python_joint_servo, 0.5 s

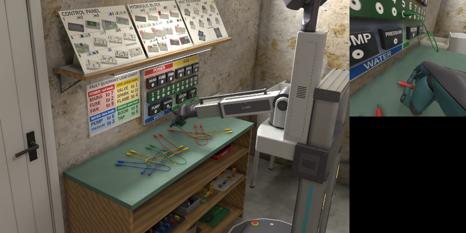R joints -6 73 126 -51 -50 127, 766 -38 57, 57 6 -82, 12 -99 1, 0, tips 18 36 104, 19 59 104, 7 32 74, -8 28 68, -16 30 58. Torso joints 688. Base. Camera -435 1900 1027, 48 -79 -37, -85 -53 2
arm.servo_j([-0.101, 1.274, 0.126, -0.896, -0.878, 2.221])
arm.gripper.move(0.000)
arm.move_thumb(0.018, 0.036, 0.104)
arm.move_index(0.019, 0.059, 0.104)
arm.move_middle(0.007, 0.032, 0.074)
arm.move_ring(-0.008, 0.028, 0.068)
arm.move_little(-0.016, 0.030, 0.058)
torso.move(0.688)
base.move(0.000, 0.000, 0.000)

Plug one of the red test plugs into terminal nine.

arm.servo_j([-0.162, 1.329, 0.065, -1.184, -1.040, 2.644])
arm.move_thumb(0.018, 0.040, 0.101)
arm.move_index(0.020, 0.051, 0.100)
arm.move_middle(0.007, 0.033, 0.071)
arm.move_ring(-0.008, 0.029, 0.063)
arm.move_little(-0.016, 0.032, 0.058)
